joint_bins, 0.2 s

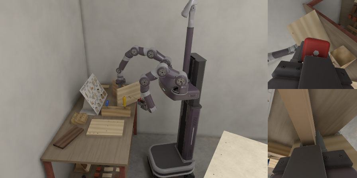R joints 26 58 16 76 4 33 30, 473 -382 885, -3 6 -100, -86 -50 0, 22. L joints -18 65 47 89 -57 -87 -146, 311 -90 886, 20 -95 -24, 55 31 -77, 46. Torso joints 809. Base. Camera 681 1608 1908, -15 -88 -45, -99 17 0

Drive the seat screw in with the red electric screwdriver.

128 128 128 128 128 128 128 0 124 133 126 122 131 129 132 97 128 128 128 128
